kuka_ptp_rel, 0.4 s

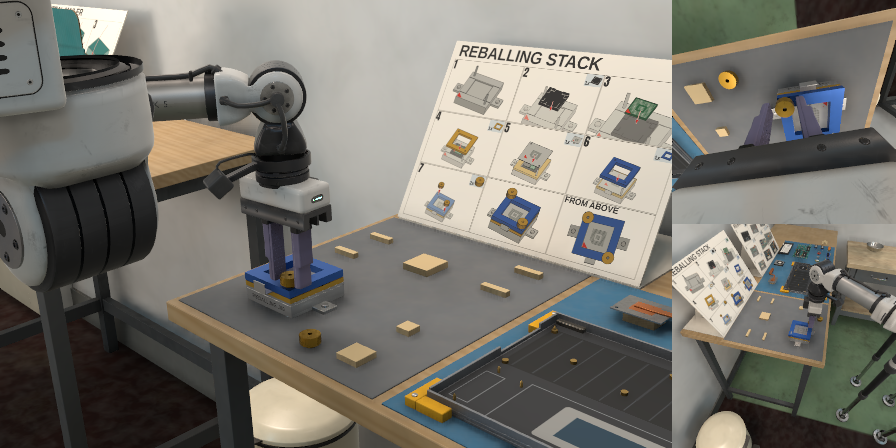R joints -110 92 89 128 -92 -90 139, 502 269 56, 0 -1 -100, -39 92 -1, 34. Torso joints 610. Base. Camera 189 -650 471, 36 87 -34, 92 -40 -5

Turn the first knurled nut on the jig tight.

PTP_REL {A1 0.09, A2 1.31, A3 0.71, A4 -0.08, A5 -0.52, A6 1.29, A7 -51.46}
